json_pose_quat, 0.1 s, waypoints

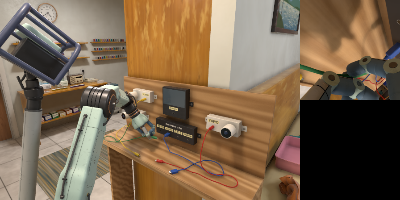R 513 148 911, 27 -48 -83, 29 -78 55, 14, tips 0 28 102, 8 -1 128, -9 0 129. Base. Camera -190 -503 1393, 71 66 -27, 68 -74 -3
{"arm": {"position": [0.513, 0.148, 0.911], "rotation": [0.274, 0.940, 0.182, 0.091], "gripper": 0.014, "thumb": [0.000, 0.028, 0.102], "index": [0.008, -0.001, 0.128], "middle": [-0.009, 0.000, 0.129]}, "base": [0.000, 0.000, 0.000]}

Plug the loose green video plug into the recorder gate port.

{"arm": {"position": [0.515, 0.139, 0.933], "rotation": [0.249, 0.927, 0.243, 0.139], "gripper": 0.011, "index": [-0.006, -0.001, 0.120], "middle": [0.005, -0.001, 0.120]}}
